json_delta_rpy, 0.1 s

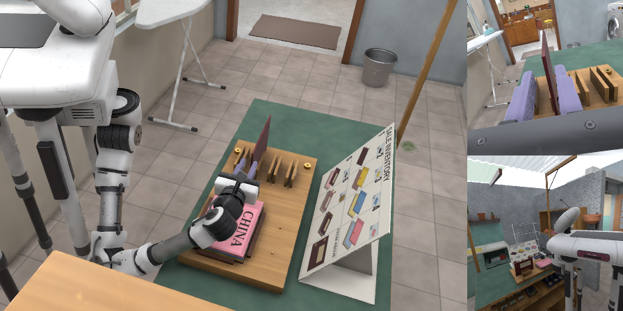R 595 -102 165, 41 91 2, 91 -41 2, 24. Camera 438 -935 916, 10 75 -65, 99 -9 6

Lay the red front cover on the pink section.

{"arm": {"position": {"x": -0.3, "y": -0.9, "z": 0.5}, "rotation": {"roll": -0.1, "pitch": -0.1, "yaw": -0.1}}}
